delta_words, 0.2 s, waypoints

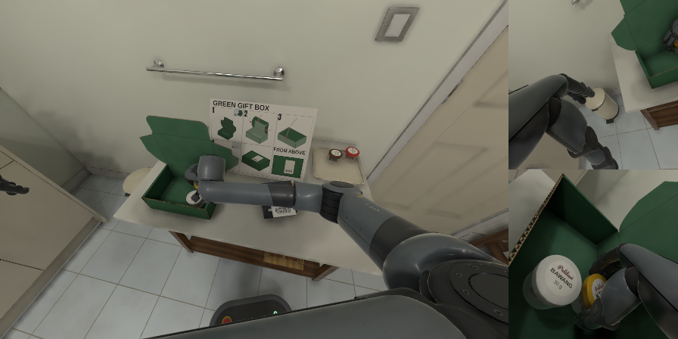R -212 543 406, 4 98 20, -86 -7 51, 63, tips 16 6 124, 27 85 125, 6 87 125, -13 42 58. L -526 311 161, 0 100 0, 14 0 -99, 96, tips 17 13 122, 29 -106 123, 6 -107 125, -13 -40 67. Base. Head -8 48. Camera 579, 0 74 67, 100 0 0

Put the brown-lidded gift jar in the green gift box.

R right 0 tipaway 0 open 4t500499500i500503500m500501500r500499505 L right 0t500500500r500500500 B500500500
